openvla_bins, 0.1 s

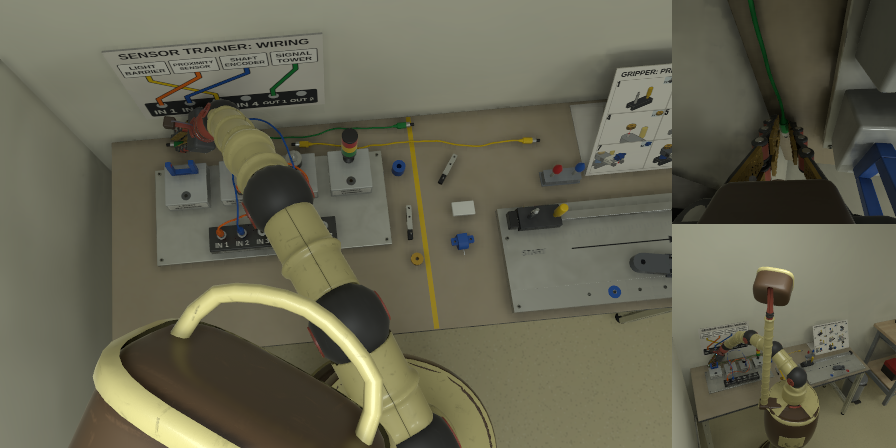R -381 -201 1567, -52 7 85, -2 100 -9, 14. Camera 1485, 0 -26 -96

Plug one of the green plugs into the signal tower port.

128 127 122 128 128 128 0
